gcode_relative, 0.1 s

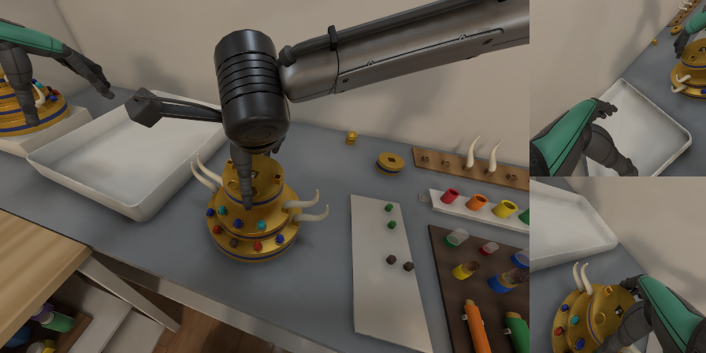R 468 3 135, -1 0 -100, 100 -8 -1, 96, tips 14 -14 122, 21 106 124, 4 105 126, -12 101 122, -28 100 104. L 563 303 223, 0 0 -100, -79 61 0, 96, tips 15 12 123, 21 -106 124, 4 -106 125, -13 -107 122, -28 -104 102. Base. Head -3 31. Camera 200 -5 406, 70 -4 -72, -5 -100 1

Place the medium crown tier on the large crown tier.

T1 G91 G1 X-0.4 Y0.2 Z-7.9 A0.0 B0.0 C0.0 S89.9
